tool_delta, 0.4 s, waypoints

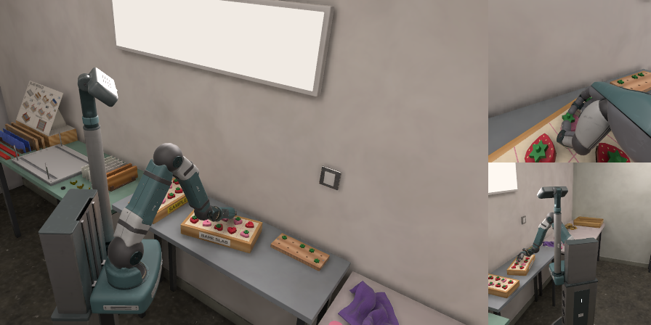R -31 1017 1421, -12 73 67, 98 0 18, 7, tips 18 31 107, 18 61 108, 6 46 63. Camera 1081, 3 46 89, 100 -6 0

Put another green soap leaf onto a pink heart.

R498500503500500500493t502514492i502487493m500500500
